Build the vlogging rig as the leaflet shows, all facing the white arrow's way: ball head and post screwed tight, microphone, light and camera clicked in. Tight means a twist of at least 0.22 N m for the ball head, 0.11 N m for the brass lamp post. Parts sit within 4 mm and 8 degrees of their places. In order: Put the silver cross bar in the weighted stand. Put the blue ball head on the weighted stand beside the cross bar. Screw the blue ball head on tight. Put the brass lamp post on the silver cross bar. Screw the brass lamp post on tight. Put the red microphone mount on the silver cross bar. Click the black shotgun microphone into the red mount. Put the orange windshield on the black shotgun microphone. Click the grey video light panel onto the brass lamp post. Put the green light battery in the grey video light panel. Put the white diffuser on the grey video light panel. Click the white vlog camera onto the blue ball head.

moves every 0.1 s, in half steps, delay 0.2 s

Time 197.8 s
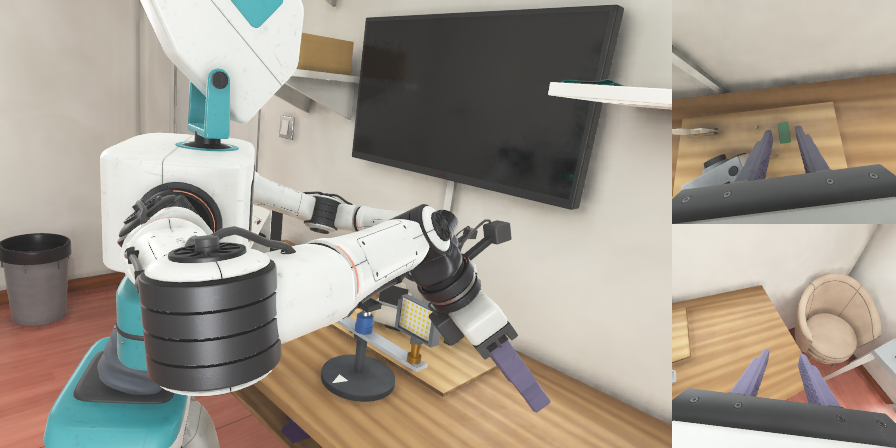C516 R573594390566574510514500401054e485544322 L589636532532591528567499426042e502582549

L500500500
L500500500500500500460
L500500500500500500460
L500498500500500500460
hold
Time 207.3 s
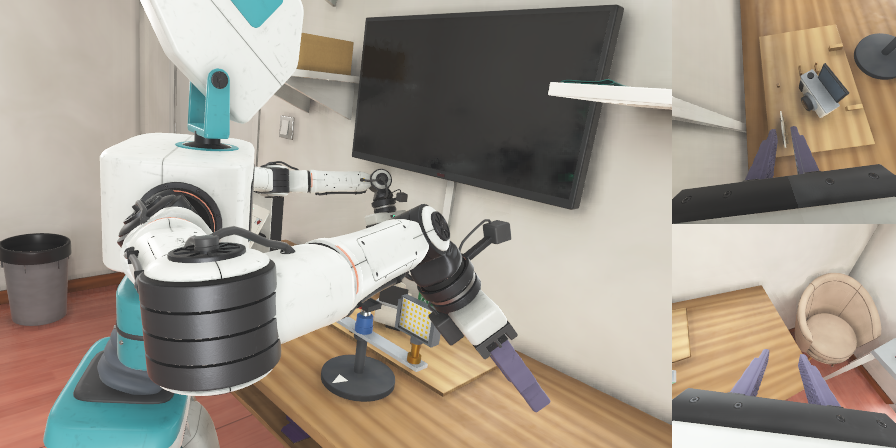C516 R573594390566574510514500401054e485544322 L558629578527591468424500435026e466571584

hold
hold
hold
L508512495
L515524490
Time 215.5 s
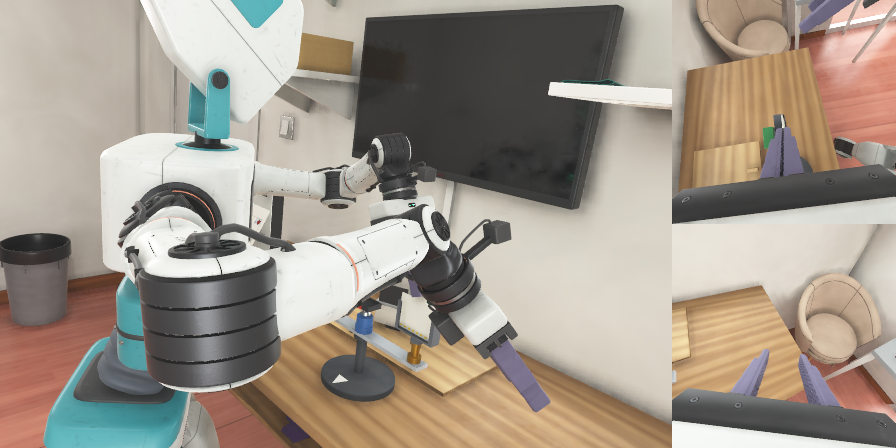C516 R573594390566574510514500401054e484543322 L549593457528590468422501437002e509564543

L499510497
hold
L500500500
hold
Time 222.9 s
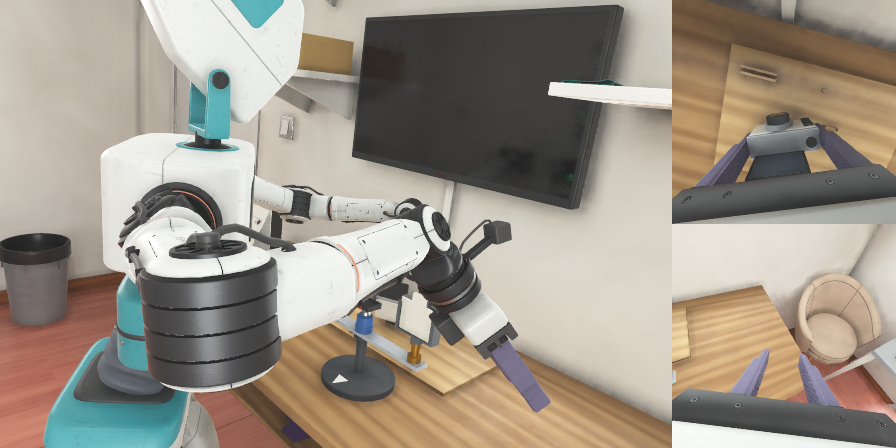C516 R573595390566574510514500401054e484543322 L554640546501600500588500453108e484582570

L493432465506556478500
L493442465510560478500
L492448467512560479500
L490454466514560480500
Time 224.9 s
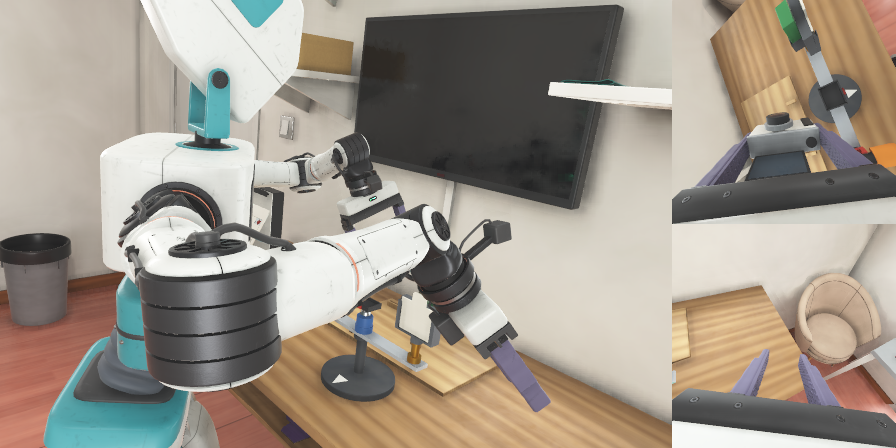C516 R573594390566574509514500401054e485543322 L541597507541591502415538465108e488561572

L479486464519560518500e524452475
L479488464516560521500e523458472
L479490464513560522500e520458474
L478492466511560520500e523472469
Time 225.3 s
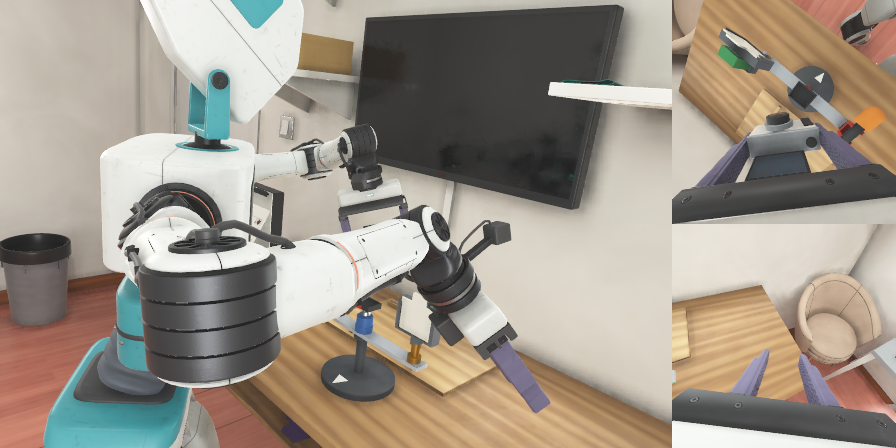C516 R573595390566574510514500401054e484542323 L536595499529596501405528512108e494551567

L478492466508560521500e521472468
L479496469506554522500e518472469
L482498471503546518500e518486473
L485506477502534513500e516498477
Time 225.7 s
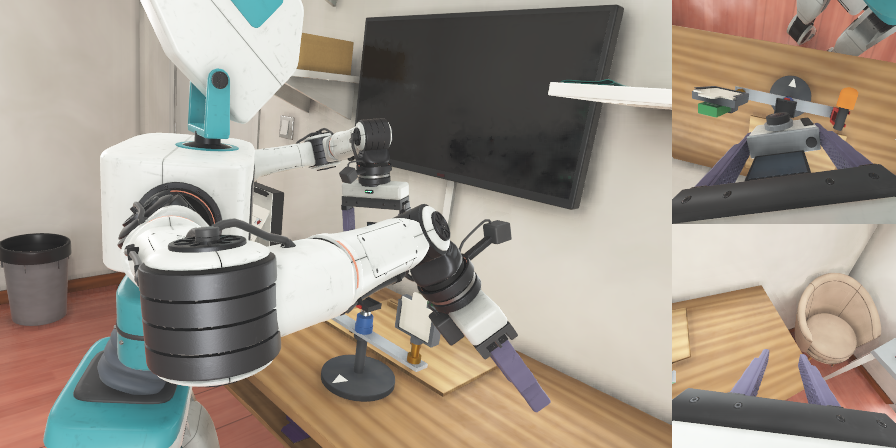C516 R573595390566574509514500401054e484542323 L531593492512599500418510556108e498544561

L489514484499522509500
L494520490500510504500
L498524496
L498516499
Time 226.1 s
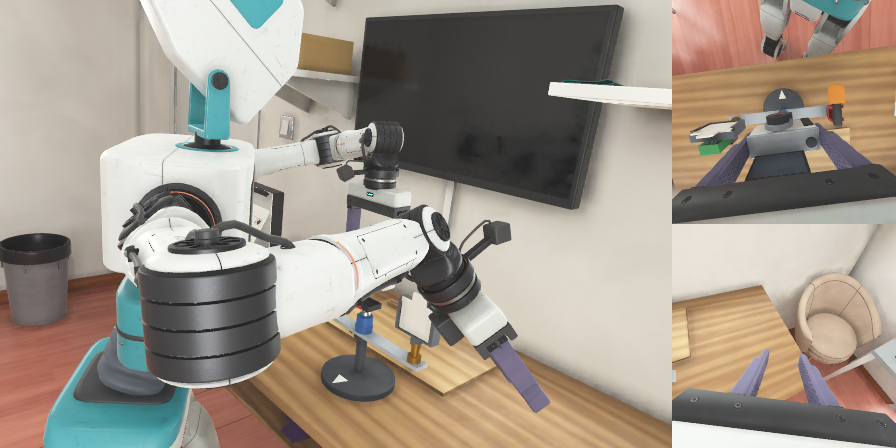C516 R573595390566574510514500401054e484542323 L528595487501600500435501576108e502543556

L500504500
hold
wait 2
L500500500
L501504498
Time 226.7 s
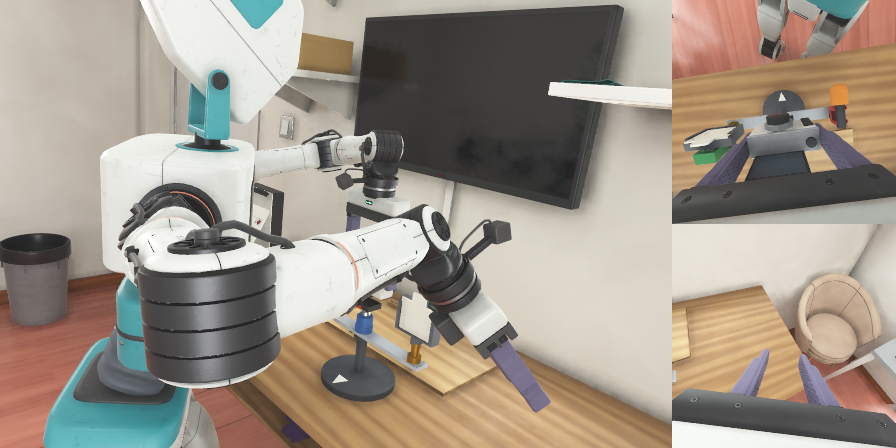C516 R573594390566574510514500401054e484542323 L528598486501600500436500577108e502545556

L503508499
L503510499501500503500
L501510498
L500508500
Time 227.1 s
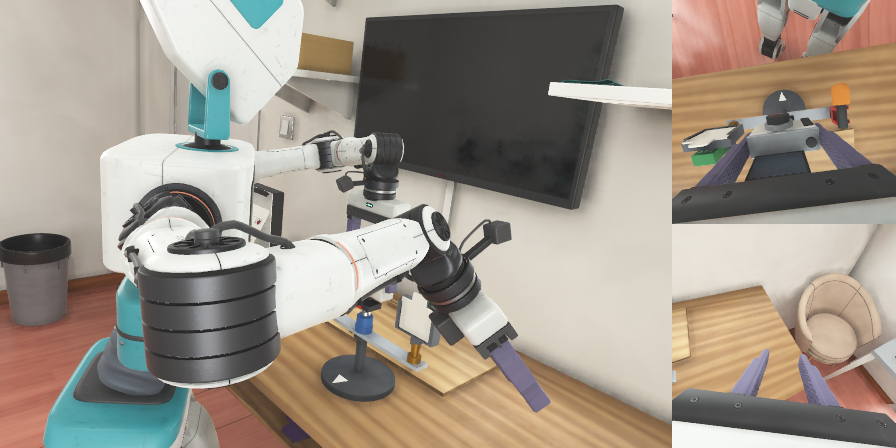C516 R573594390566574510514500401054e484542323 L528600486500600500436500576108e502545556

L500508500
L500508500
L500510500
L500508500
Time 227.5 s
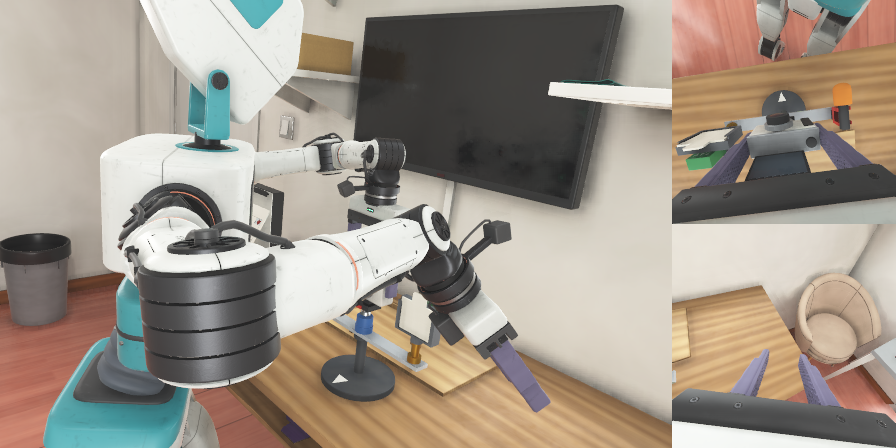C516 R573594390566574510514500401054e484542323 L528602486499600500436499576108e503546555

L500506500
hold
L500498500
hold
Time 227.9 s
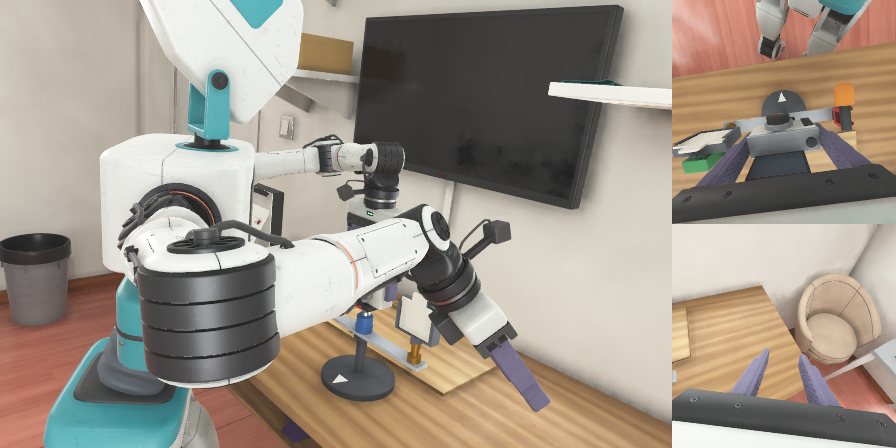C516 R573594390566574510514500401054e484542323 L528603486500600500436500576108e503547556

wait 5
L500502500
L500508500
L500514500
L500518500
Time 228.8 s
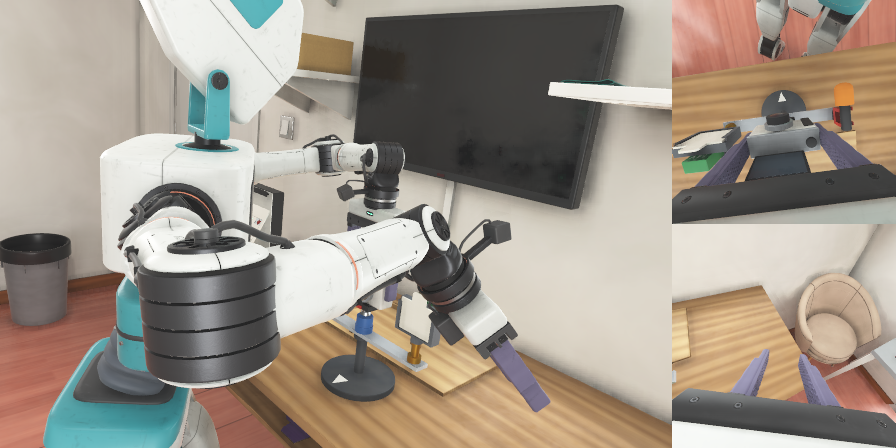C516 R573594390566574510514500401054e484542323 L528603486500600500436500576108e503547556

L500522500
L500526500
hold
L500528500
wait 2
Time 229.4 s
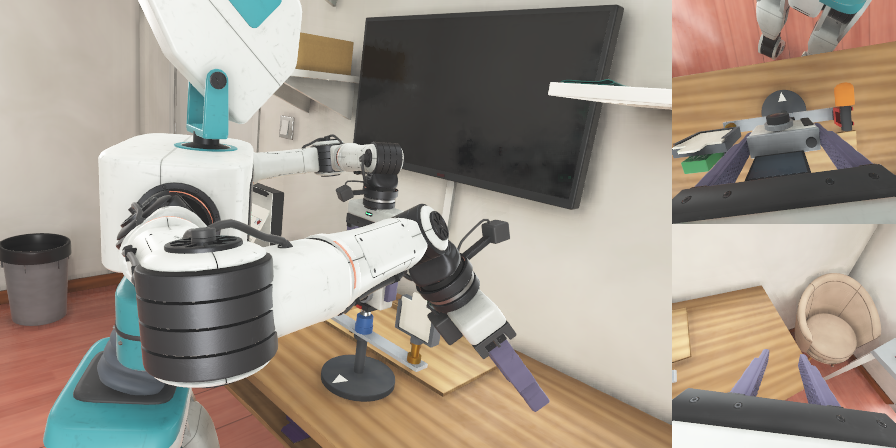C516 R573594390567574510514500401054e484542323 L528604486500600500435500576108e503548556

L501512498
L501500498
L501494498
L501492498
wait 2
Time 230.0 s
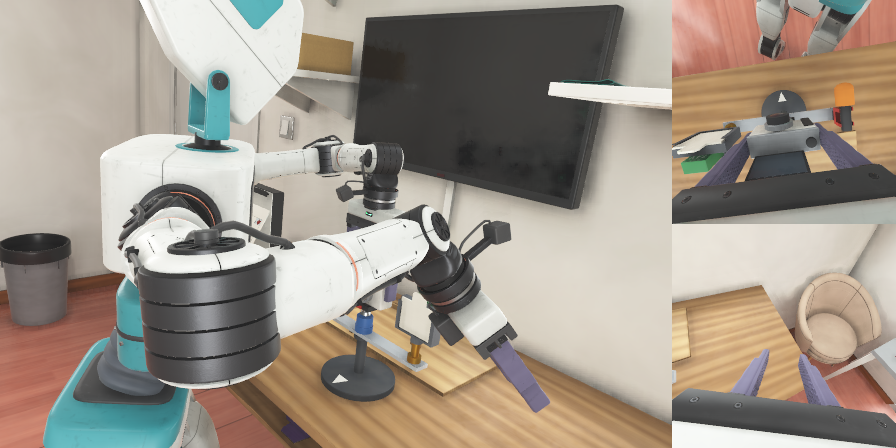C516 R573595390566574510514500401054e484543322 L528604486500600500435500576108e503548556

hold
L500498500500500500500
hold
hold
hold
L500500500500500500518
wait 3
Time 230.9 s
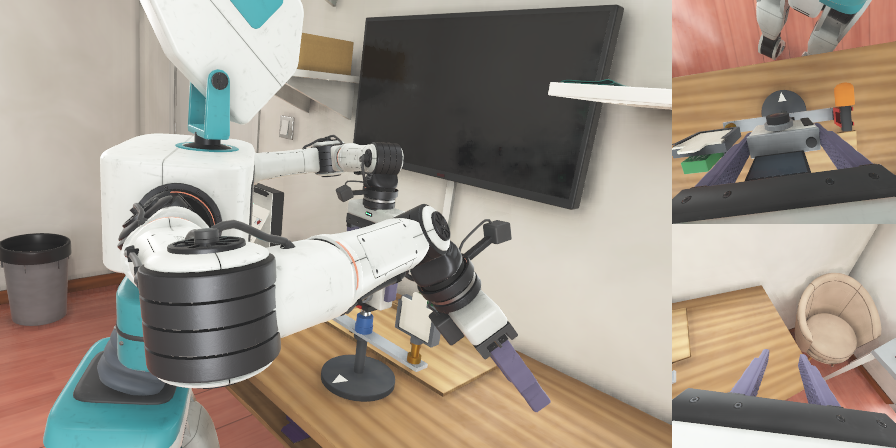C516 R573594390566574510514500401054e484542323 L528604486500600500435500576108e502548556

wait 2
L500498500
L500476500
L501448498
L501432498e495450492
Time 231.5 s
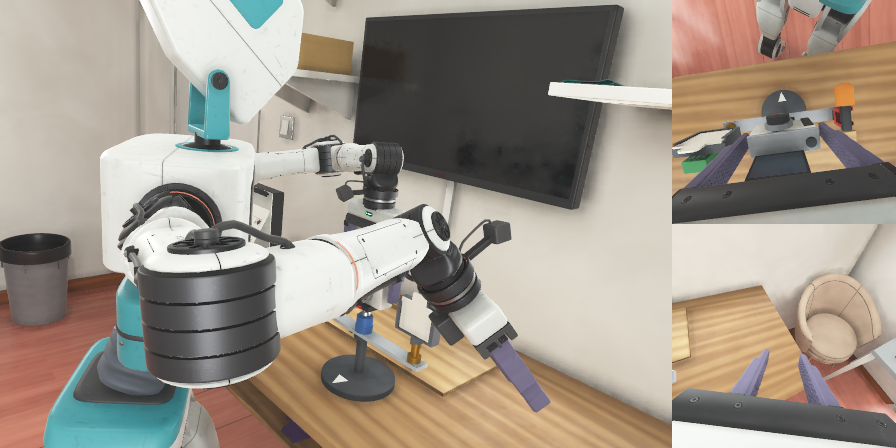C516 R573594390566574510514500401054e484542323 L528604486500600500435500576126e502548556

L500430500e491440492
L499432502e490448494
L497438501e487448495
L492450502498500496500e479452504
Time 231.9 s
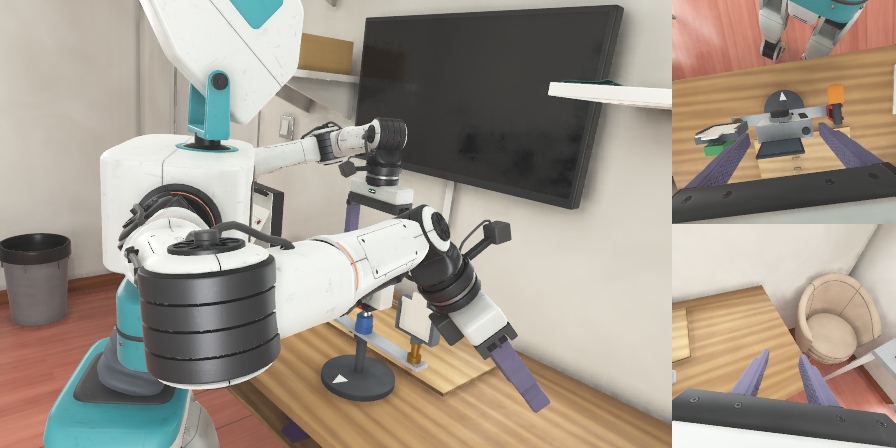C516 R573595390566574510514500401054e484543323 L528590486500600500435500576126e501538554

L481462505497500489500
L462472513496500486500
L445478519496500486500
L428480523500500500500
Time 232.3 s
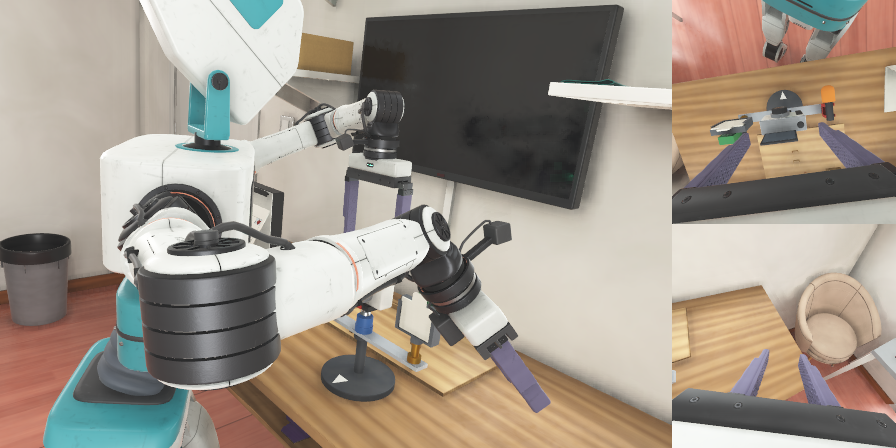C516 R573595390566574510514500401054e484543323 L526579487504600499436503576126e497529556

L417480523504500516500
L428480520505500519500
L450482514
L472490509501500505500
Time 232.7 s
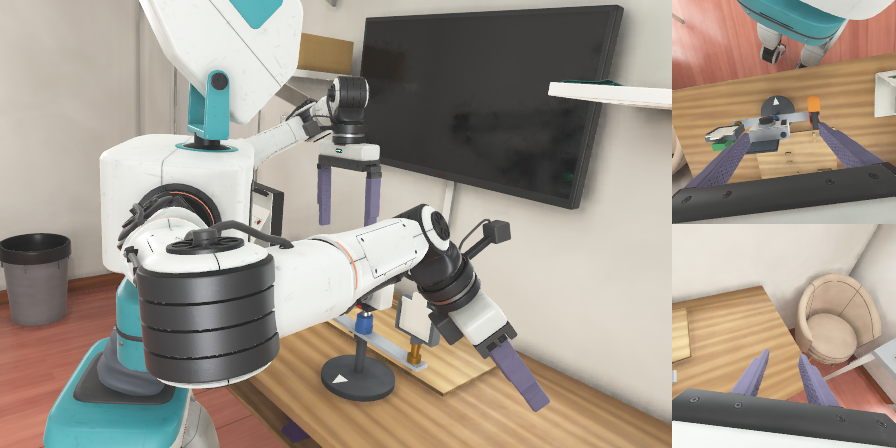C516 R573594390566574510514500401054e484543323 L511574491505600499436504576126e491527562

hold
hold
hold
L500500500
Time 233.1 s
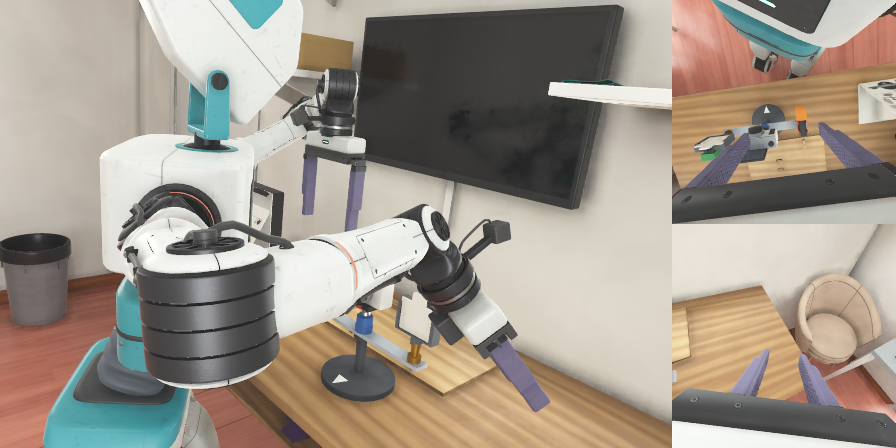C516 R573594390566574510514500401054e484543323 L504572493500600500435500576126e489526564

hold
hold
hold
hold
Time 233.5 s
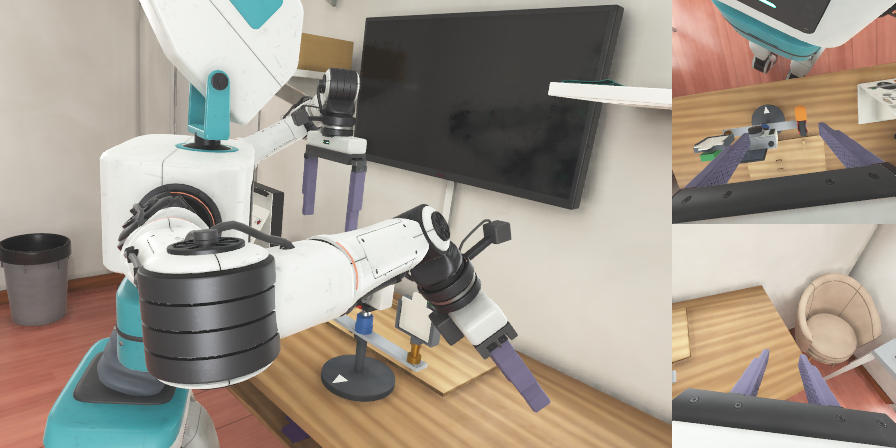C516 R573594390566574510514500401054e484543323 L504572493500600500436500576126e489526563

hold
hold
hold
hold
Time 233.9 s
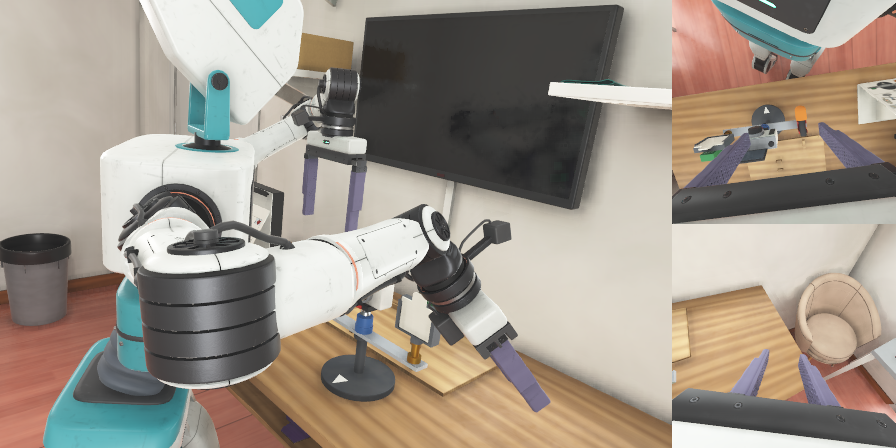C516 R573594390566574510514500401054e484543323 L504572493500600500436500576126e489526563

done
